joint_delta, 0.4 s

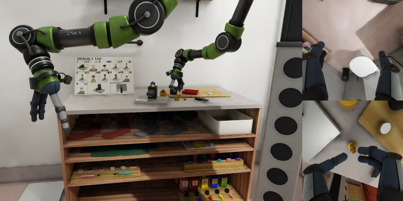R joints 19 14 68 35 -92 75, 524 -314 58, -1 -7 -100, -9 -99 7, 22, tips 0 -20 129, 12 19 131, -12 19 131. L joints 41 32 52 -27 -114 -45, 443 593 129, 0 0 -100, -100 0 0, 126, tips 0 75 145, 12 -74 147, -12 -74 147. Torso joints 782. Base. Camera -142 906 344, 56 -79 -24, -81 -58 1

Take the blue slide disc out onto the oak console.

R440519593531494676511t500494500i500505499m500506499 L500501498500501501500 B500500500
